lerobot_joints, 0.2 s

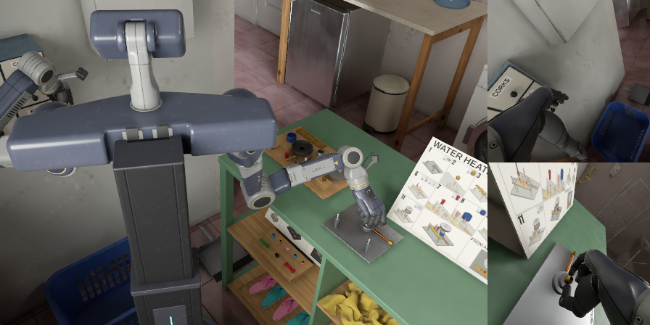R joints 49 25 35 81 -48 -86 65, 93 -643 30, 0 1 -100, -88 -47 0, 9, tips 18 30 106, 18 64 108, 7 43 72, -10 41 63, -22 40 56. L joints 72 83 -55 125 76 -98 45, 402 259 339, 0 0 -100, -100 0 0, 96, tips 15 12 123, 21 -106 124, 4 -106 125, -13 -107 122, -28 -102 104. Torso joints 657. Base. Camera -824 -51 1102, 76 -15 -64, -17 -98 2
{"right_j1.pos": 49.1, "right_j2.pos": 25.1, "right_j3.pos": 35.3, "right_j4.pos": 81.1, "right_j5.pos": -48.1, "right_j6.pos": -86.3, "right_j7.pos": 64.6, "right_grip.pos": 9, "right_thumb_x.pos": 17.8, "right_thumb_y.pos": 29.7, "right_thumb_z.pos": 106.0, "right_index_x.pos": 17.7, "right_index_y.pos": 63.9, "right_index_z.pos": 107.6, "right_middle_x.pos": 6.5, "right_middle_y.pos": 43.1, "right_middle_z.pos": 72.2, "right_ring_x.pos": -10.2, "right_ring_y.pos": 41.2, "right_ring_z.pos": 62.7, "right_little_x.pos": -22.1, "right_little_y.pos": 39.7, "right_little_z.pos": 56.3, "left_j1.pos": 71.7, "left_j2.pos": 83.2, "left_j3.pos": -55.0, "left_j4.pos": 124.8, "left_j5.pos": 75.6, "left_j6.pos": -98.1, "left_j7.pos": 44.7, "left_grip.pos": 100, "left_thumb_x.pos": 15.1, "left_thumb_y.pos": 12.1, "left_thumb_z.pos": 123.1, "left_index_x.pos": 21.1, "left_index_y.pos": -105.7, "left_index_z.pos": 124.2, "left_middle_x.pos": 4.0, "left_middle_y.pos": -106.2, "left_middle_z.pos": 125.3, "left_ring_x.pos": -12.5, "left_ring_y.pos": -106.9, "left_ring_z.pos": 121.5, "left_little_x.pos": -27.7, "left_little_y.pos": -101.5, "left_little_z.pos": 103.8, "t1.pos": 657.0, "forward.pos": 0.0, "left.pos": 0.0, "turn_left.pos": 0.0}

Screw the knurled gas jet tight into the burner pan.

{"right_j1.pos": 51.2, "right_j2.pos": 16.7, "right_j3.pos": 34.8, "right_j4.pos": 90.7, "right_j5.pos": -32.2, "right_j6.pos": -75.3, "right_j7.pos": 38.7, "right_grip.pos": 9, "right_thumb_x.pos": 17.7, "right_thumb_y.pos": 29.0, "right_thumb_z.pos": 106.6, "right_index_x.pos": 17.1, "right_index_y.pos": 63.4, "right_index_z.pos": 107.3, "right_middle_x.pos": 5.7, "right_middle_y.pos": 43.2, "right_middle_z.pos": 73.9, "right_ring_x.pos": -9.7, "right_ring_y.pos": 40.9, "right_ring_z.pos": 64.1, "right_little_x.pos": -21.1, "right_little_y.pos": 39.7, "right_little_z.pos": 58.3, "left_j1.pos": 71.6, "left_j2.pos": 83.2, "left_j3.pos": -55.0, "left_j4.pos": 124.8, "left_j5.pos": 75.6, "left_j6.pos": -98.1, "left_j7.pos": 44.8, "left_grip.pos": 100, "left_thumb_x.pos": 15.1, "left_thumb_y.pos": 12.0, "left_thumb_z.pos": 123.1, "left_index_x.pos": 21.1, "left_index_y.pos": -105.7, "left_index_z.pos": 124.2, "left_middle_x.pos": 4.0, "left_middle_y.pos": -106.2, "left_middle_z.pos": 125.3, "left_ring_x.pos": -12.5, "left_ring_y.pos": -106.9, "left_ring_z.pos": 121.5, "left_little_x.pos": -28.1, "left_little_y.pos": -104.4, "left_little_z.pos": 102.2, "t1.pos": 657.1, "forward.pos": -0.1, "left.pos": 0.0, "turn_left.pos": 0.0}
